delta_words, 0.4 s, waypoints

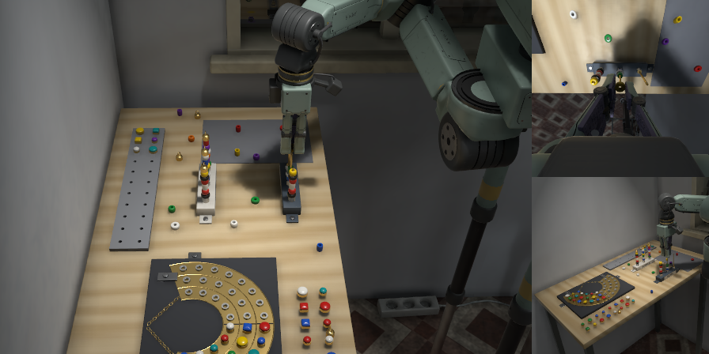R 64 800 1040, 0 100 0, -4 0 100, 15. Camera 1731, 1 65 76, 100 -2 0

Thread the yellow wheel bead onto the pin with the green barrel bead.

R down 29 close 15
